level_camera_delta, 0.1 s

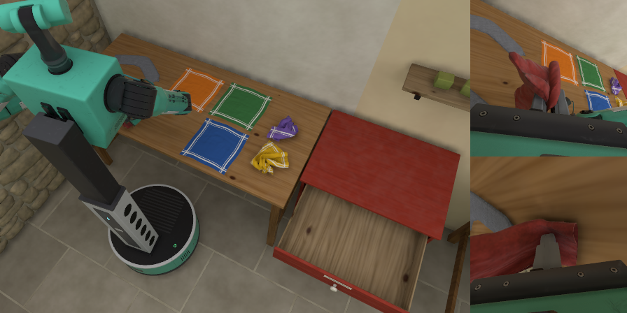R -679 1566 1215, -47 81 33, 66 58 -48, 0. L -744 1292 1276, 69 43 58, 72 -40 -56, 7. Base. Camera 2385, -3 85 52, 100 4 0

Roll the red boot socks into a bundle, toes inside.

R501504499499500499501 L497497499500500500501 B500500500
